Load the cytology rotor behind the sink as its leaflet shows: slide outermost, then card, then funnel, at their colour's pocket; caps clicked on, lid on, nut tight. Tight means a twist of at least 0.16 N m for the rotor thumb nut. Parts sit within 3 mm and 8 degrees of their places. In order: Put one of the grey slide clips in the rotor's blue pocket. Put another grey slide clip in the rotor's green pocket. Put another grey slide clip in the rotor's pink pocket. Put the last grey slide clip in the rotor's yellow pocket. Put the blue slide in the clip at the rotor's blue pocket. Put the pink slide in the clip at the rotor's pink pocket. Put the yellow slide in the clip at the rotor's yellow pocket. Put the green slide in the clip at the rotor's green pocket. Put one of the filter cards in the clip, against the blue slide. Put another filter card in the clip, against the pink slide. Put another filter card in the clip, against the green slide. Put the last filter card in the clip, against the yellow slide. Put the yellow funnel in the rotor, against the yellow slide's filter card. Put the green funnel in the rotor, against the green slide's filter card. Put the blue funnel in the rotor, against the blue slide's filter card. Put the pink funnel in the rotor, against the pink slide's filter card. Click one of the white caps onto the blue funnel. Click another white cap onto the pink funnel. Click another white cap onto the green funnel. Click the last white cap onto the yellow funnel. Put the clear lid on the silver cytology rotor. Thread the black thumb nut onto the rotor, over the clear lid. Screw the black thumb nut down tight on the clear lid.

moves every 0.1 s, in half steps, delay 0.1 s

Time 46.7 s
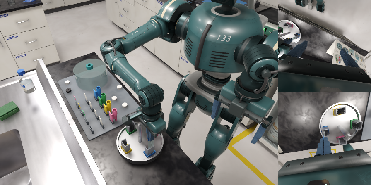C543 R506667366500600500444500583000e472613433 L564620342500600500568500426110e638558334

R500510500
R500510500
R500510500
R500512500
R500512500
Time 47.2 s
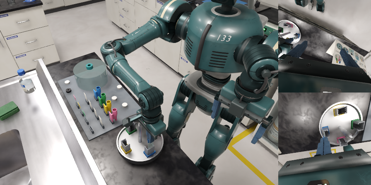C543 R506669366499600500444500583000e472615433 L564620342500600500568500426110e638558334

R500512500
R500510500
R500510500
R500510500
R500512500
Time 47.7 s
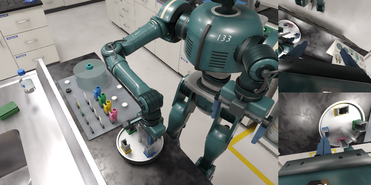C543 R506673366499600500444500583000e473616433 L564620342500600500568500426110e638558334

R500512500
R500512500
R500512500
R500510500
R500508500
